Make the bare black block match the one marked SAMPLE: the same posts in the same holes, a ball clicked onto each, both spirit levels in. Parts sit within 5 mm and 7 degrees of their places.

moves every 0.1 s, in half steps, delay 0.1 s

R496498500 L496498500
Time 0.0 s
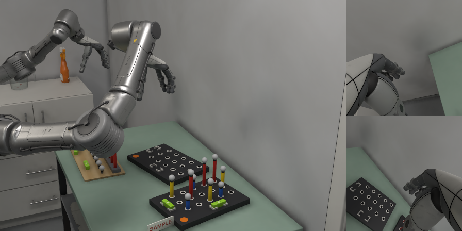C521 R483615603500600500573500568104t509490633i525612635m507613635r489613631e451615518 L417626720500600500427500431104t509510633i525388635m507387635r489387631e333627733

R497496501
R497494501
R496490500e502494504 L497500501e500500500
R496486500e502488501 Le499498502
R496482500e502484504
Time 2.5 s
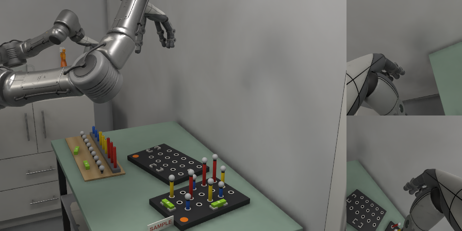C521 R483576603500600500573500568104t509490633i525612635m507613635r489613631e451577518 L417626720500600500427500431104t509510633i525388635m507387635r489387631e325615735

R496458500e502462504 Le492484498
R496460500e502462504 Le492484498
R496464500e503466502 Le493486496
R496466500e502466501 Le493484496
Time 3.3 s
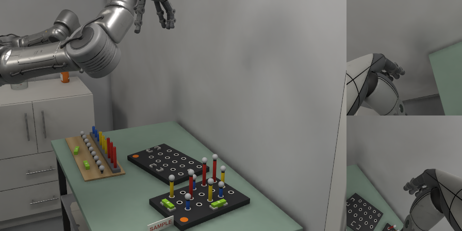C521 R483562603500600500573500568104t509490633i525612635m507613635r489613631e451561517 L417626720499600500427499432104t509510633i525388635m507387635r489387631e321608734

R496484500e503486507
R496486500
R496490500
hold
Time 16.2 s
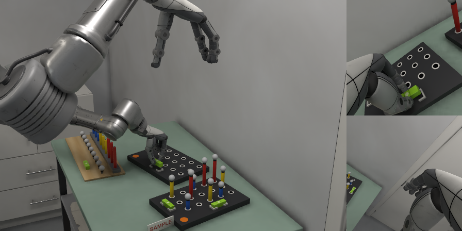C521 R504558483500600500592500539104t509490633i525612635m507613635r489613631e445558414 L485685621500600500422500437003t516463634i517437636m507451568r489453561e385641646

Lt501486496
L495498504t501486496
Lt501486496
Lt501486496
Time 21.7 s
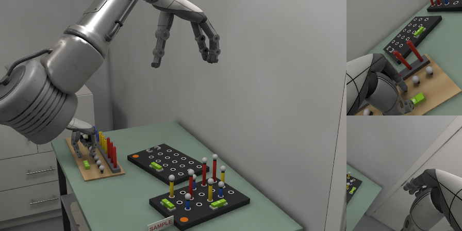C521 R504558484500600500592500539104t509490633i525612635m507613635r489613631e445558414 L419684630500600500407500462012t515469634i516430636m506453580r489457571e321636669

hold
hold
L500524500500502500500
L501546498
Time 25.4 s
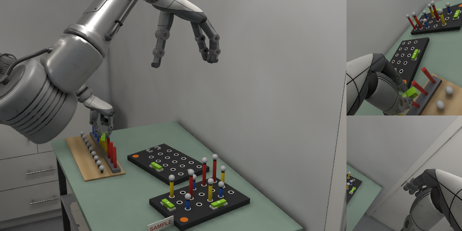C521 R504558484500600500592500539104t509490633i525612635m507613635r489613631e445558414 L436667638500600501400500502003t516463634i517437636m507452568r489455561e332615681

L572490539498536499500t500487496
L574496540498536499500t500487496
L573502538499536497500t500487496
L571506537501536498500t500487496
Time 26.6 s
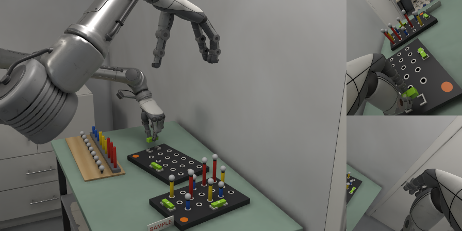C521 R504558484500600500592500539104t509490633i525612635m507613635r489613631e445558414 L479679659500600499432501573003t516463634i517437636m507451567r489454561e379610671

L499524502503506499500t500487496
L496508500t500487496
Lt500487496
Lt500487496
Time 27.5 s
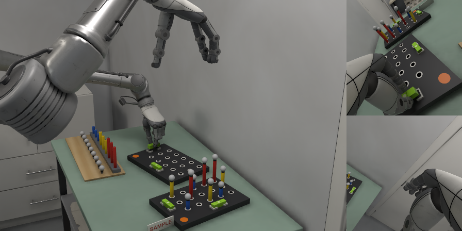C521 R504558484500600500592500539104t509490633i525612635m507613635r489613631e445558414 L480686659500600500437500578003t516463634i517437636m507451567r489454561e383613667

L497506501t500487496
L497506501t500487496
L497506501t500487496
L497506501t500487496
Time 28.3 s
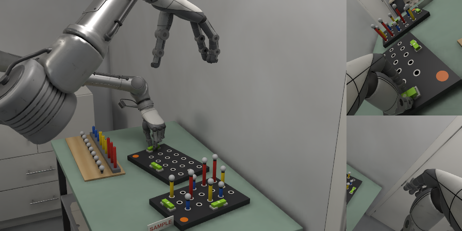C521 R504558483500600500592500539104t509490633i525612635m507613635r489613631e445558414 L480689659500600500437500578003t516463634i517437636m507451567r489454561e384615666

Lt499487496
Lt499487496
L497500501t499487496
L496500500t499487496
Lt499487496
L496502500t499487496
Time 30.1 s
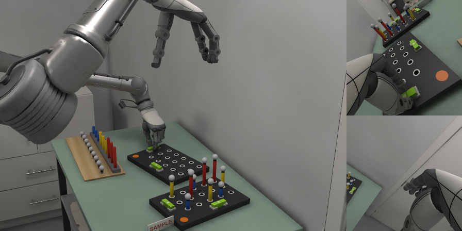C521 R504558484500600500592500539104t509490633i525612635m507613635r489613631e445558414 L480689659500600500437500578003t516464634i517438635m507451567r489454561e383615666

Lt499486496
Lt499486496
Lt499486496
Lt499486496
Lt499490497i502510497
Lt500497499i501503499
Lt500501500i500499500
hold
Lt500501500
Lt500501500i500499500
Lt499503500i499497500
Lt499505500i499493500m500500502r500501503
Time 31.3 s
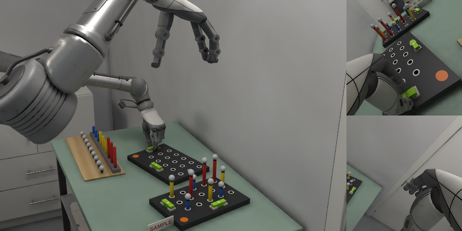C521 R504558484500600500592500539104t509490633i525612635m507613635r489613631e445558414 L479689659500600500437500578006t516466634i517436636m507451567r489454561e383615666

Lt499503500i499495500m500503505r500501506
Lt500501500m500502509r500501506
L496492500m500501504r500501506
L495476501500496500500m500500502r500502505
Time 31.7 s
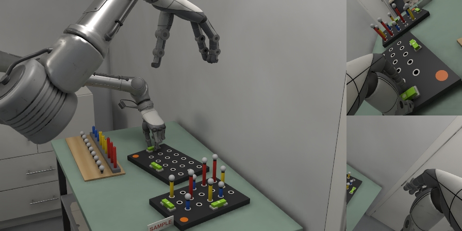C521 R504558484500600500592500539104t509490633i525612635m507613635r489613631e445558414 L479690659500600500437500578012t515470634i516430636m507453572r489455566e383615666

L487460506500490500500m500500502
L462450524501480498500
L436448540498470499500r500500501
L418454553498464499500m500500502
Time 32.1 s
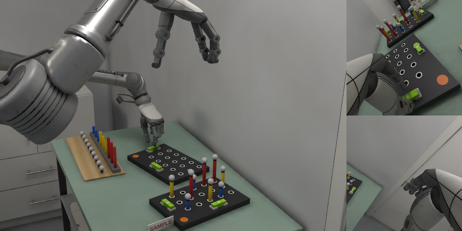C521 R504558483500600500592500539104t509490633i525612635m507613635r489613631e445558414 L476683661500600501431499573012t515469634i516430636m507454576r489457571e376612672

L412464559498460499500m500500502
L410474560498460499500m500500502e397462538
L410478560499462502500m500500502e402460529
L409482561499462502500m500499502e405460521
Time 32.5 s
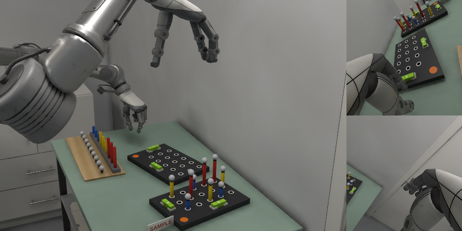C521 R504558484500600500592500539104t509490633i525612635m507613635r489613631e444558414 L459674673501600500414500551011t515469634i516430636m507454578r489457571e353604683

L409488561500462500500e405464514
L407492560500462500500e410462508
L407496560498462499500e418462504
L409500561498462499500
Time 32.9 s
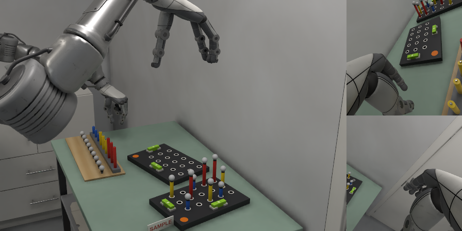C521 R504558484500600500592500539104t509490633i525612635m507613635r489613631e445558414 L442672685500600501404500528012t515469634i516430636m507453580r489457571e332595686

L411508558500462500500
L417520555500464500500
L427530547500466500500
L454534528500476500500
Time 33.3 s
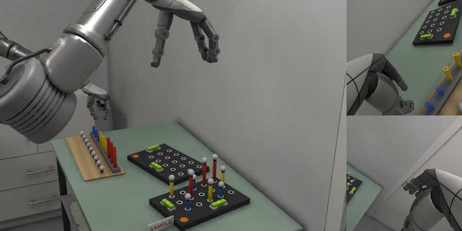C521 R504558484500600500592500539104t509490633i525612635m507613635r489613631e445558414 L421673699501600500400501497012t515469634i516430636m507453580r489457571e316588685

L479530511500488500500
L495518501502496501500
hold
L498498499
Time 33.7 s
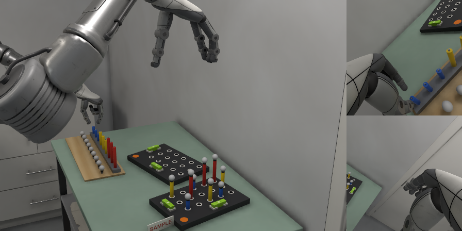C521 R504558484500600500592500539104t509490633i525612635m507613635r489613631e445558414 L415679703501600499401500485012t515469634i516430636m507453580r489457571e312591684

L498496499500500500500
hold
hold
L497516498
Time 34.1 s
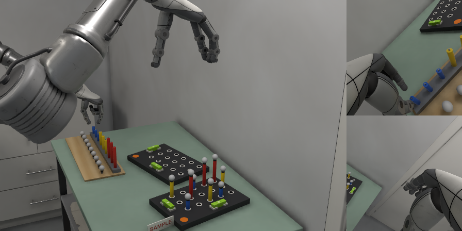C521 R504558484500600500592500539104t509490633i525612635m507613635r489613631e445558414 L415679703500600500401500485012t515469634i516430636m507453580r489457571e312591684

L497532498
L497532498
L498522499
L498512499
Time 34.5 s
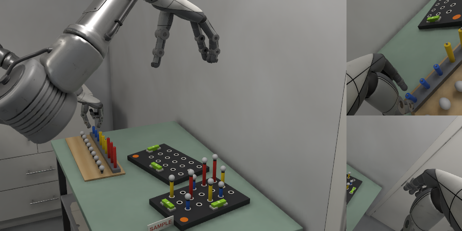C521 R504558484500600500592500539104t509490633i525612635m507613635r489613631e445558414 L415685703500600500401500485012t515469634i516430636m507453580r489457571e312595684

hold
hold
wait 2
Lt500498500i500503500
Lt501495500i501506500
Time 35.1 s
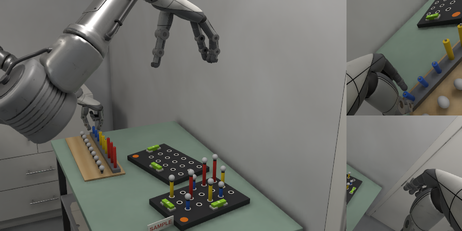C521 R504558484500600500592500539104t509490633i525612635m507613635r489613631e445558414 L415686703500600500401500485012t515469634i516430636m507453580r489457571e312596684

Li501506500
Lt501495500i501506500
Lt501496500i501506500
Lt501496500i501506500
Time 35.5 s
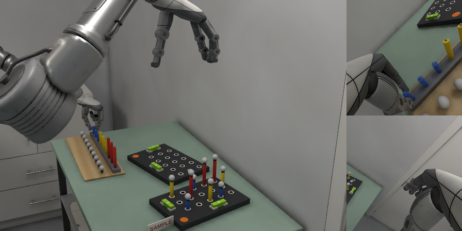C521 R504558484500600500592500539104t509490633i525612635m507613635r489613631e445558414 L415686703500600500401500485004t516464634i517436636m507453580r489457571e312596684

Lt500498499i500503499
Lt501493498i501508497m500500499r500500498
Lt501487496i502513495m500500496r500500497
Lt501485495i502514494r500500497
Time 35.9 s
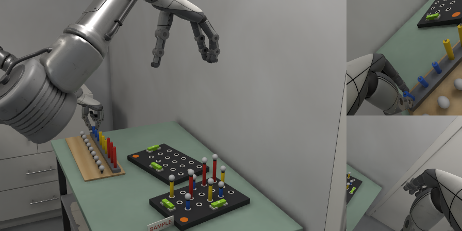C521 R504558484500600500592500539104t509490633i525612635m507613635r489613631e445558414 L415686703500600500401500485002t516463634i517439636m507453580r489457571e312596684

L498494499t501485495i502515495m500500497r500500497
L498478499t501485495m500500497r500500497
L500458496t501485496m500500497r500500497
L515438483500498500500t501486495i503515494m500500497r500500497
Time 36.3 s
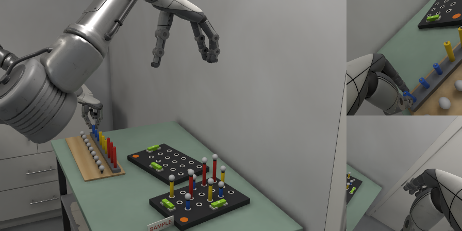C521 R504558484500600500592500539104t509490633i525612635m507613635r489613631e445558414 L415684703500600500401500485000t516462634i517439636m507453575r489456566e312595684

L535428465500496500500t501485495m500500497r500499497
L557440446500496500500t501485495m500500497r500499497
L572458432500496500500t501486495m500500497r500499497
L582476424500496500500t501486495m500500497r500499498
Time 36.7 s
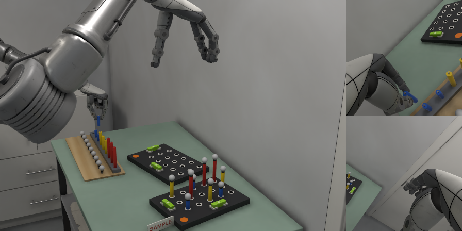C521 R504558484500600500592500539104t509490633i525612635m507613635r489613631e445558414 L422672696500600500402500483000t516462634i518440636m507452571r489456563e314592685

L585484423500496500500t501486495m500499497
L585494423500496500500t501485496r500498499e580560495
L583498422500494500500t501485496e586560489
L583504422t502485496e590562483
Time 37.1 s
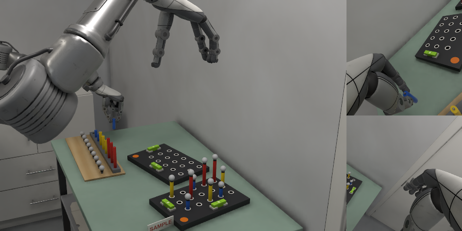C521 R504558484500600500592500539104t509490633i525612635m507613635r489613631e445558414 L442669678500600500402500479001t516462634i518440636m507451568r489454561e328604685

L583506422501496498500t502485495e595560476
L583512422501496498500e596558470
L582514424499496497500e597552463
L582518424498496499500
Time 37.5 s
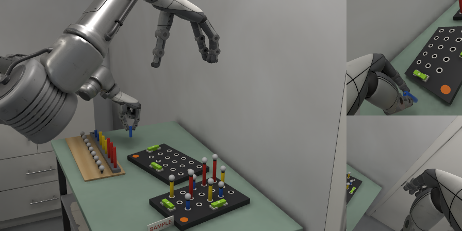C521 R504558484500600500592500539104t509490633i525612635m507613635r489613631e445558414 L460671662500600500403500476000t516462634i518440636m507451568r489453560e347616680

L580520427501494498500
L567526436
L549528450501498498500
L526530473
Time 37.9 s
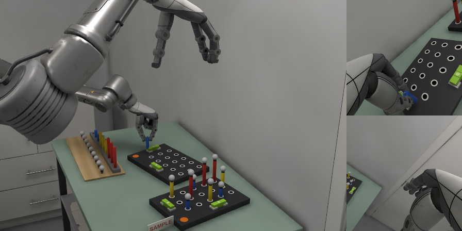C521 R504558483500600500592500539104t509490633i525612635m507613635r489613631e445558414 L477676647500600500404500473000t516462634i518440636m507451568r489453560e366625670

L508526491
L497516501
hold
hold
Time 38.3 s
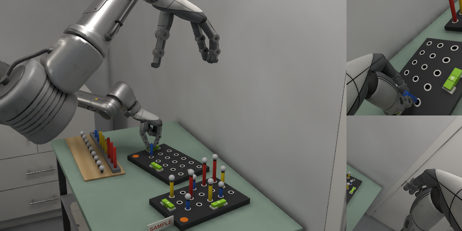C521 R504558484500600500592500539104t509490633i525612635m507613635r489613631e445558414 L479681645500600500404500472000t516462634i518440636m507451568r489453560e370629666

hold
L497500501500498500500
L497504501
L496508502
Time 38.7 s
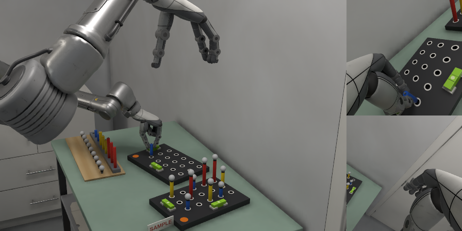C521 R504558483500600500592500539104t509490633i525612635m507613635r489613631e445558414 L479681645500600500404500472000t516462634i518440636m507451568r489453560e370629666

L496510502
L497508501
L497508501
L497506501
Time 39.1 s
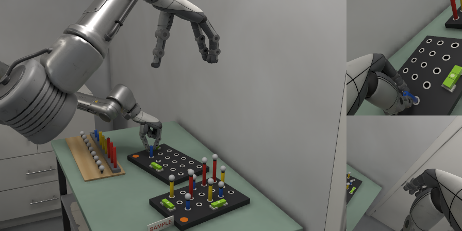C521 R504558484500600500592500539104t509490633i525612635m507613635r489613631e445558414 L479683645500600500404500472000t516462634i518440636m507451568r489453560e369630666

L497504501
hold
L497500501
L497500501
L496504500
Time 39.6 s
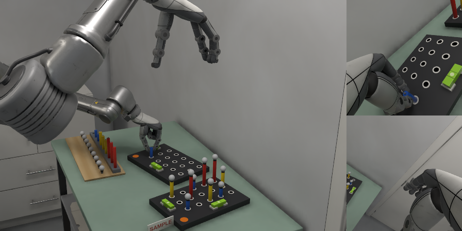C521 R504558483500600500592500539104t509490633i525612635m507613635r489613631e445558414 L479684645500600500404500472000t516462634i518440636m507451568r489453560e369631665

L496508500
L497510501
L497510501
Li501514495
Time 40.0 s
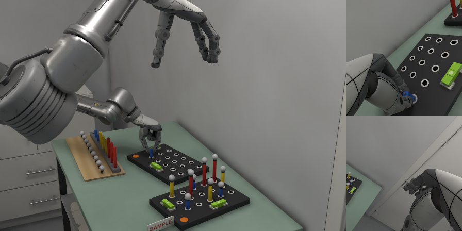C521 R504558483500600500592500539104t509490633i525612635m507613635r489613631e445558414 L479686645500600500404500472000t516462634i518440636m507451568r489453560e369632665

hold
hold
hold
L497500501t503487495i502513495
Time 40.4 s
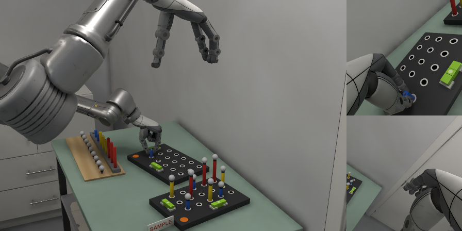C521 R504558483500600500592500539104t509490633i525612635m507613635r489613631e445558414 L479687645500600500404500472000t517462634i517439636m507451568r489453560e369632664

Lt501494498i501506498
Lt500501500i500499500
L497498501
L497496501t500501500
L497490501i500499500
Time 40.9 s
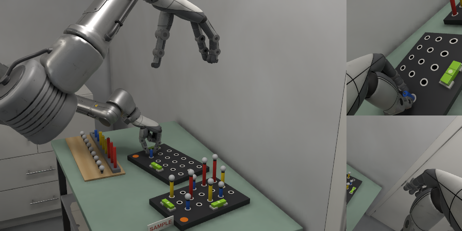C521 R504558483500600500592500539104t509490633i525612635m507613635r489613631e445558414 L479687645500600500404500472003t516463634i517437636m507451568r489453560e369632664

L496480502t500502500i500498500
L492470505t499505500i499493500m500500502r500501502e502480513
L473464517i499494499r500502505
L452458532t499502500i499496499m500501507r500503507
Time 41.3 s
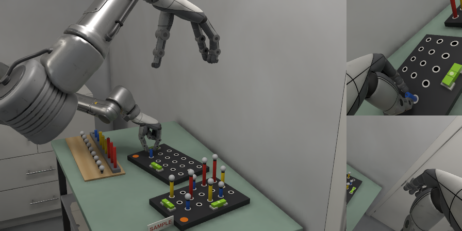C521 R504558484500600500592500539104t509490633i525612635m507613635r489613631e445558414 L478684645500600500404500472006t516466634i517435636m507451568r489453561e369630666

L433458544m500501504r500502507
L421460552t500499500m499501507r500501505
L415464558i500501500m499500506r500500504
L413468557
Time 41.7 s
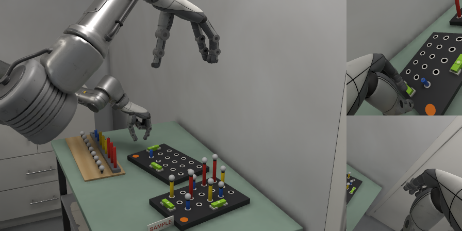C521 R504558484500600500592500539104t509490633i525612635m507613635r489613631e445558414 L466675654501600500404501472010t516468634i516431635m507453574r489456569e356624674

L413472557e415446535
L412478559m500500502
L412484559
L410490560
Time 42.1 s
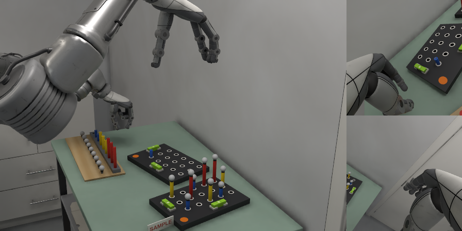C521 R504558484500600500592500539104t509490633i525612635m507613635r489613631e445558414 L448669666501600500404501472009t516468634i516431635m507453579r489456571e337613682

L411500558
L416514557
L430534546
L450548532
